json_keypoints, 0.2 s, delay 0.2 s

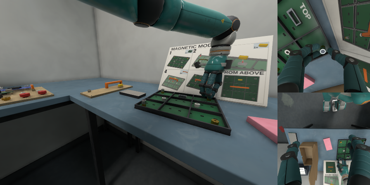R 290 -150 1085, 0 0 -100, 0 100 0, 126, tips 0 -75 146, 12 74 147, -12 74 147. L 643 0 833, 1 0 -100, 86 -51 0, 20, tips 0 19 146, 12 -18 147, -12 -18 147. Base. Head 33 16. Camera 172 50 942, 81 52 -27, 54 -84 0
{"right": {"points": [289.7, -149.6, 1204.7, 289.8, -222.7, 1084.7, 289.8, -76.6, 1084.7], "thumb": [0.0, -74.9, 145.6], "index": [11.5, 73.6, 146.7], "middle": [-11.5, 73.6, 146.7]}, "left": {"points": [642.4, -0.8, 953.2, 660.2, -10.6, 833.3, 626.2, 9.7, 833.1], "thumb": [0.0, 18.5, 145.6], "index": [11.5, -18.3, 146.6], "middle": [-11.5, -18.0, 147.0]}, "base": [0.0, 0.0, 0.000], "head": [0.569, 0.273]}

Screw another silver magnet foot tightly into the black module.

{"right": {"points": [289.9, -149.9, 1204.6, 290.1, -223.0, 1084.6, 290.1, -76.9, 1084.5]}, "left": {"points": [641.7, 1.4, 953.2, 661.3, 9.1, 833.4, 624.2, -6.0, 833.0], "thumb": [0.0, 17.8, 145.7], "index": [11.5, -18.1, 146.5], "middle": [-11.5, -18.6, 146.9]}, "base": [0.1, 0.1, 0.000], "head": [0.566, 0.272]}
